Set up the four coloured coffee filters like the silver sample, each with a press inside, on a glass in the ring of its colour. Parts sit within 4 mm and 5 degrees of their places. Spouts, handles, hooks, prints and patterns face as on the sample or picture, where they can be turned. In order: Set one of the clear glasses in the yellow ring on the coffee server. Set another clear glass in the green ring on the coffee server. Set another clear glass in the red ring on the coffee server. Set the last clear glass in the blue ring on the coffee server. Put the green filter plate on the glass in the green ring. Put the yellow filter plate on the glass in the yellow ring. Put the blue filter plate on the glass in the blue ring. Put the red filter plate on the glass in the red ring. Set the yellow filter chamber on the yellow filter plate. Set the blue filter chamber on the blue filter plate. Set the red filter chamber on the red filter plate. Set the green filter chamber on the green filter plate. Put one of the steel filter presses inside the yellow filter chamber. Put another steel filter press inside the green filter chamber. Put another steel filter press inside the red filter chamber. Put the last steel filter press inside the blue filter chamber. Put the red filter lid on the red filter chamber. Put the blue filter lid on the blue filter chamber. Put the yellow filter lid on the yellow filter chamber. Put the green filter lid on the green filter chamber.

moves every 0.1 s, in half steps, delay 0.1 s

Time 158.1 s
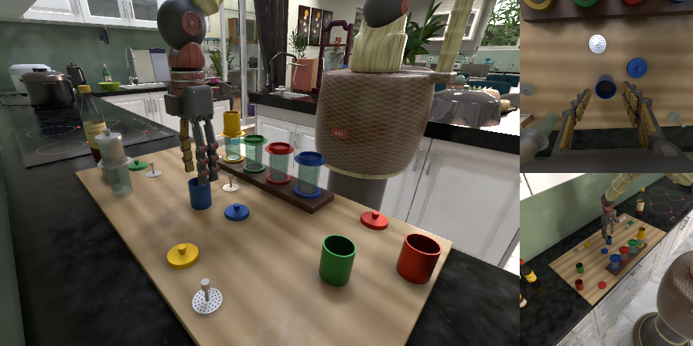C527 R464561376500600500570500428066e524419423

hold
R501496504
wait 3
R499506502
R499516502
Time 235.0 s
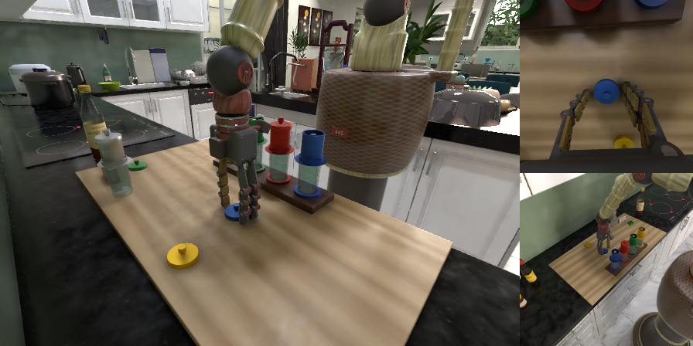C527 R486579367500600500570500428069e531427413

hold
R501496504498500499460
R501496503498500499460
R501496503500500500490
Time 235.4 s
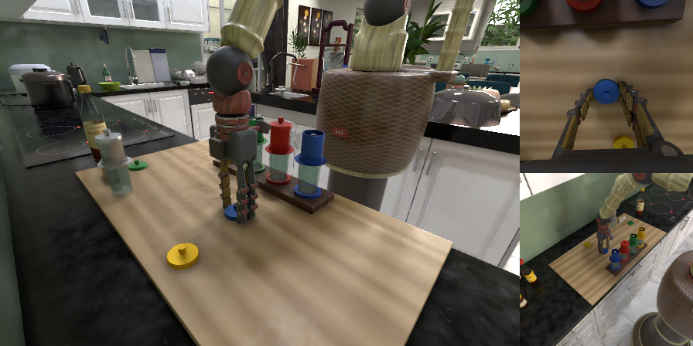C527 R486580367500600500570500428054e531427413

R501498503500500500490
R501498503500500500490
hold
hold
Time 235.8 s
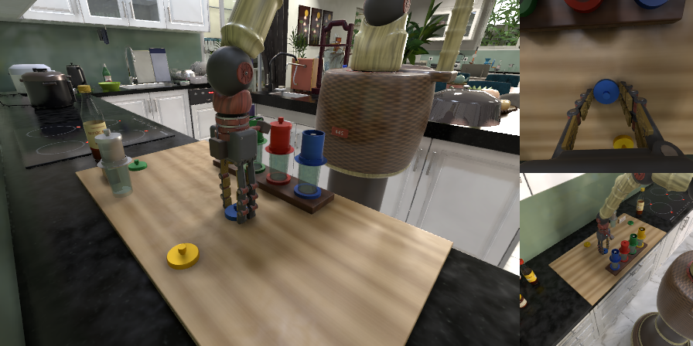C527 R486580367500600500570500428054e531427413

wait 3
R501480504
R501458504
R503430503
R509412505500500500500
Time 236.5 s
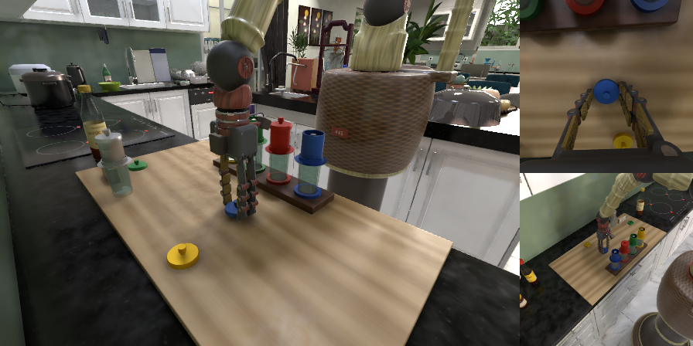C527 R486574367500600500570500428054e533421415

R515398507
R523390512
R537392517
R550398521
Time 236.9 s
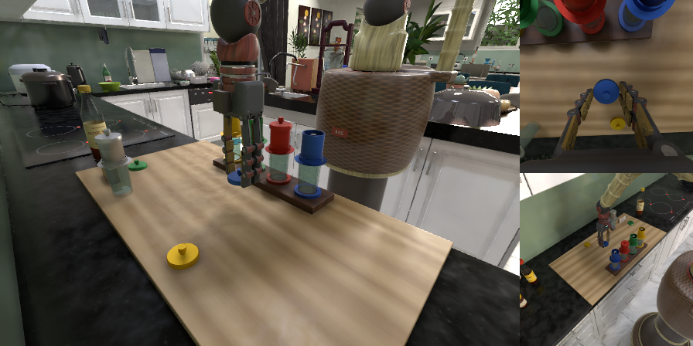C527 R489555368499600499570500428054e539408420

R566412529
R581428534
R594450540
R598466541
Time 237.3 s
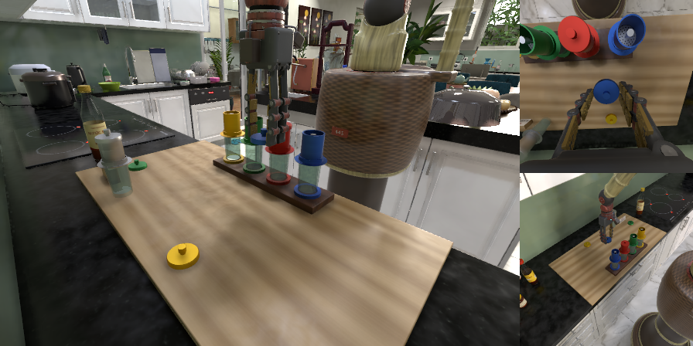C527 R503537373499600499570500428054e552391429

R597480539
R587488536
R561502527
R535514516
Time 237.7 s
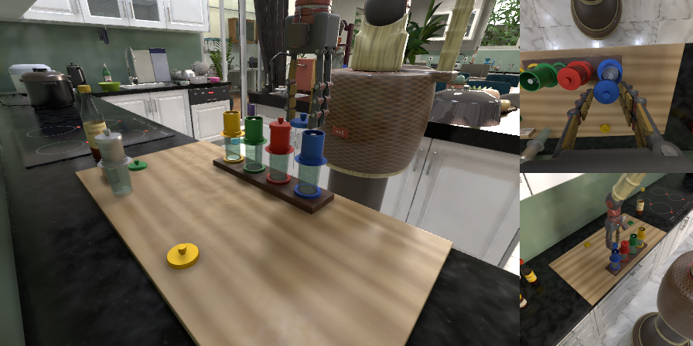C527 R523532381499600500570500428054e564382436

R515516507
R503510503
R501504504
hold
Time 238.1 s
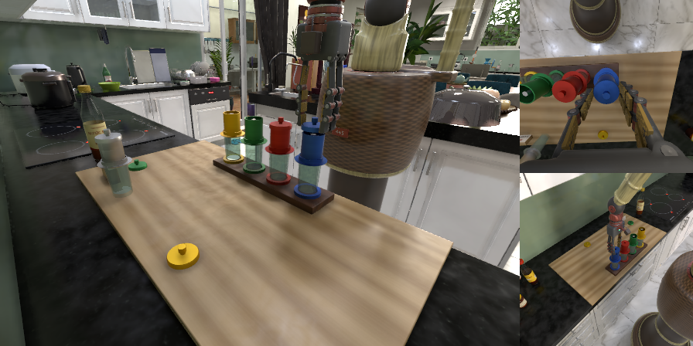C527 R528535383500600500570500428054e565383435

hold
hold
hold
hold
